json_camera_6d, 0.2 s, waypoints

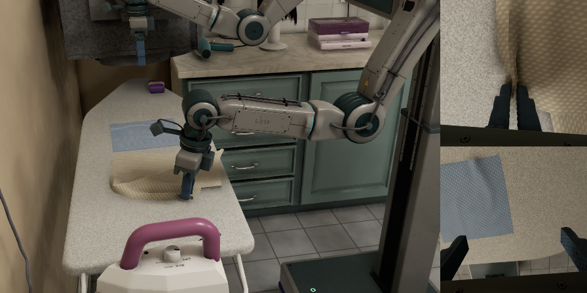R -236 -269 1460, 0 90 44, -19 -43 88, 110. L -76 104 1119, -16 87 47, 25 -42 87, 8. Camera 1482, 0 -90 -44
{"right": {"position": [-0.236, -0.269, 1.460], "rotation": [-0.982, 0.087, -0.169, -0.190, -0.431, 0.882], "gripper": 0.110}, "left": {"position": [-0.076, 0.104, 1.119], "rotation": [-0.955, -0.258, 0.145, 0.247, -0.425, 0.871], "gripper": 0.008}}

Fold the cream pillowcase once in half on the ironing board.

{"right": {"position": [-0.236, -0.269, 1.459], "rotation": [-0.982, 0.086, -0.169, -0.190, -0.430, 0.883], "gripper": 0.110}, "left": {"position": [-0.088, 0.057, 1.115], "rotation": [-0.982, -0.176, -0.068, 0.023, -0.467, 0.884], "gripper": 0.008}}
